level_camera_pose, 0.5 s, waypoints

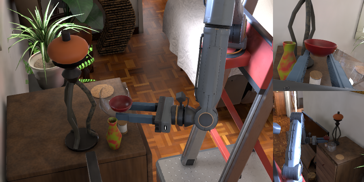R -89 926 1151, -99 0 16, 16 1 99, 44. Camera 1014, -3 59 81, 100 4 0
R478732538401500516516501599044

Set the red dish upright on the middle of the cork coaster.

R475723547401500516516500599044
